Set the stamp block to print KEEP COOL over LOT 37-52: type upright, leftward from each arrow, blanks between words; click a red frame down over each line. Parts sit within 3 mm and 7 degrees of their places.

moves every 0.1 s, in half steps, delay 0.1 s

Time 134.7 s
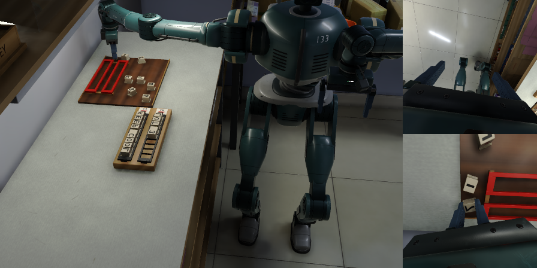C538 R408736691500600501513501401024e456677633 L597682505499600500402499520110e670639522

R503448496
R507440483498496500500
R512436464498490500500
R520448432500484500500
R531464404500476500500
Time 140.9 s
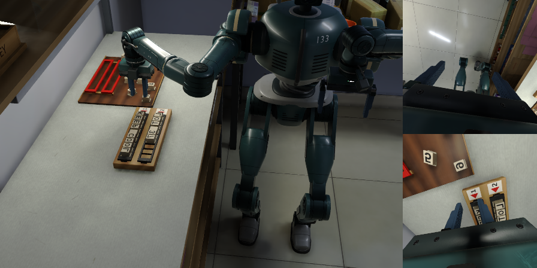C538 R445721592500600499597500477036e499674535 L597682505499600500402499520110e670639522

R466502634502506500500
R467500632502506500500
R467500632502508500500
R464500634502508500500
R464500634502506500500
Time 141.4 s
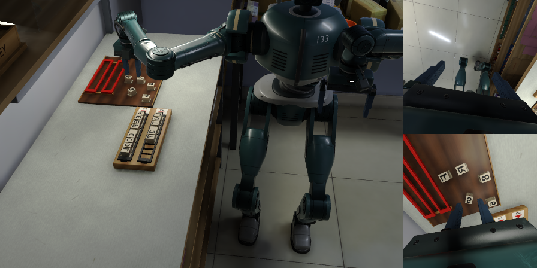C538 R436721627500600500596500470036e470671556 L597682505499600500402499520110e670639522

R464500634500506500500
R467500632500508502500
R467500632502508502500
R465500632502506500500
R465506630502506500500
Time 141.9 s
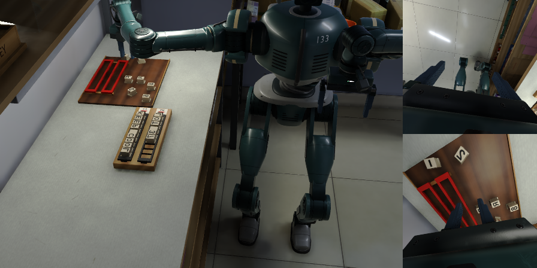C538 R427721663501600500594499465036e453670589 L597682505499600500402499520110e670639522

R466518624502508502500
R470534602502506502500
R479552571500504502500
R485548538
R492524513
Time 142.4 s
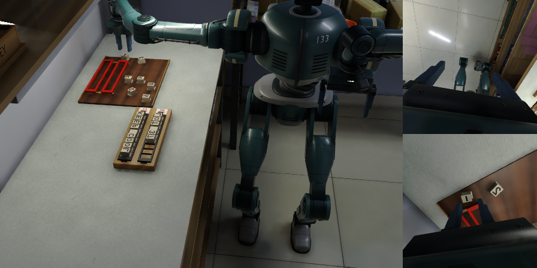C538 R420730689500600499592499461036e452673621 L597682505499600500402499520110e670639522

hold
hold
R498500500
R498506500502502500500
R496514499
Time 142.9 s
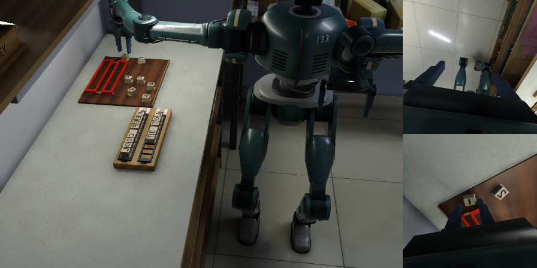C538 R419731690500600500592500460036e453674623 L597682505499600500402499520110e670639522

R496522497500502500500
R498530500
R500526500
R500516500
R500508500500500500476
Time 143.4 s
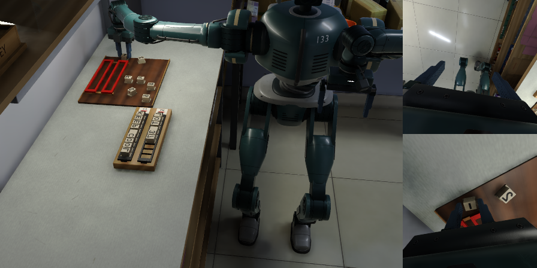C538 R419737690500600500591500459036e453674623 L597682505499600500402499520110e670639522

hold
hold
hold
hold
hold
R500492500
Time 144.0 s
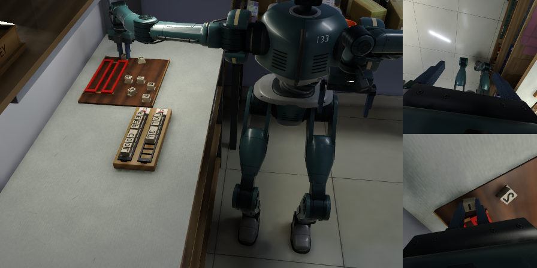C538 R419738690500600500591500459024e453674623 L597682505499600500402499520110e670639522

R500480500
R500464500
R500452500
R502444490
R507438473
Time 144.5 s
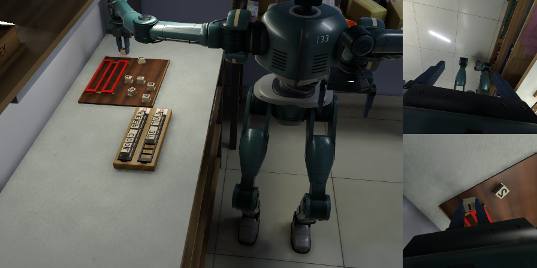C538 R419730690500600500591500459024e453674623 L597682505499600500402499520110e670639522

R514442446500498500500
R521456414500496500500e490494407
R525474391500494498500e496498386
R530490377498494498500
R530498373498494498500
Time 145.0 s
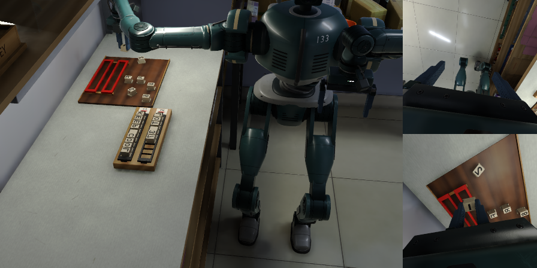C538 R424718670499600501593501462024e451672603 L597682505499600500402500520110e670639522

R531500371500494500500
R533502372500492498500
R533502372498492498500
R532502374498494498500e560508391
R531500371498494500500e572510393
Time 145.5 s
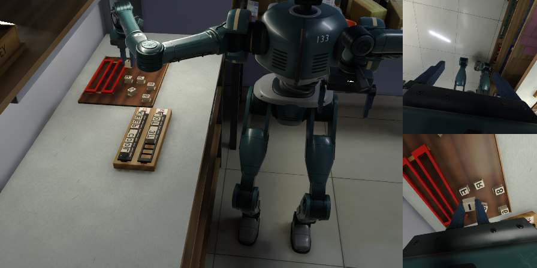C538 R432718636499600501595501468024e460672570 L597682505500600500402500520110e670639522

R531500371498494500500e581510398
R533500372498494498500e592492404
R532502374500494498500e600478414
R531500371500494500500e604484427
R531500371498494500500e604498439
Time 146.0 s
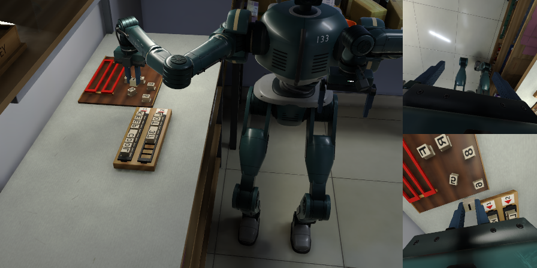C538 R441719602500600501596501473024e483672544 L597682505499600500402500520110e670639522

R532500374498494498500e604504449
R532498374500492498500
R532500374500492500500
R530500373498494500500
R530500373498494500500
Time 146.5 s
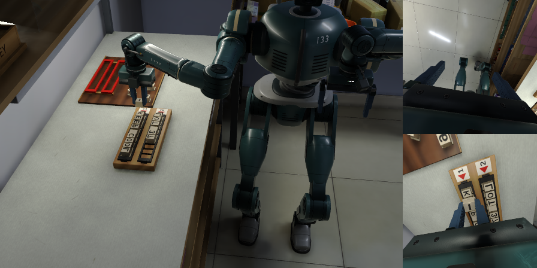C538 R450719569500600501598501479024e512673531 L597682505499600500402500520110e670639522

R532504378498494500500
R531510382498494500500
R525518403500494500500
R516528432500496500500
R509534461
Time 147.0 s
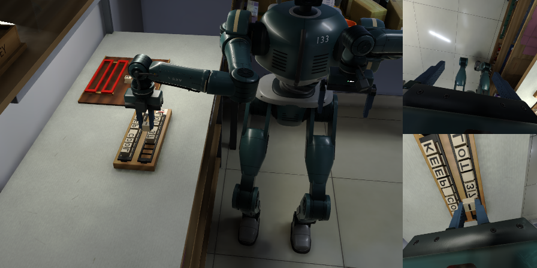C538 R457722539500600501599501485024e531675529 L597682505499600500402500520110e670639522

R503532484
R500522498
R500510502
hold
hold
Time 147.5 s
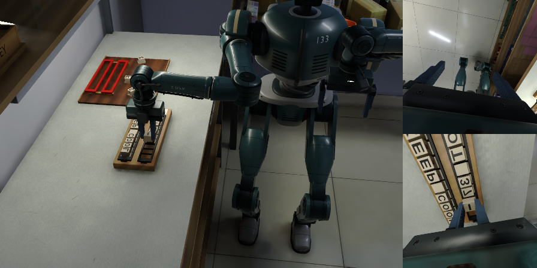C538 R458727536500600500599500485024e533678530 L597682505499600500402499520110e670640522

R500514498
R501526496500498500500
R501528496
R498520498
R500516500
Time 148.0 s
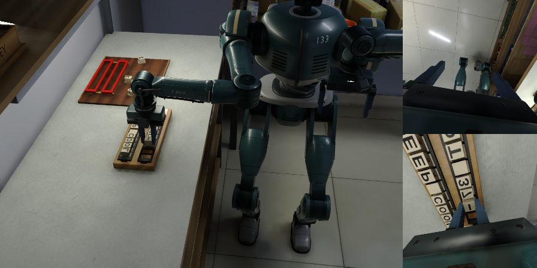C538 R458732535500600501599500486024e533680530 L597682505499600500402499520110e670640522

R500514500
R500508500
hold
hold
R500500500500500500512
